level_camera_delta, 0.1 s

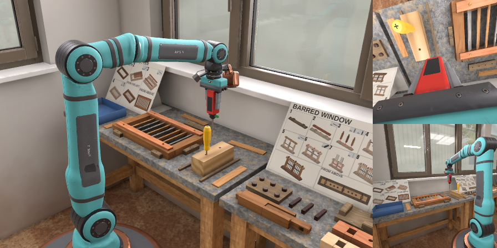R 109 555 1419, 0 100 -1, -71 1 70, 42. Camera 797, 0 41 91, 100 1 0

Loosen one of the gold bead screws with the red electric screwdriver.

R466510576501500500490
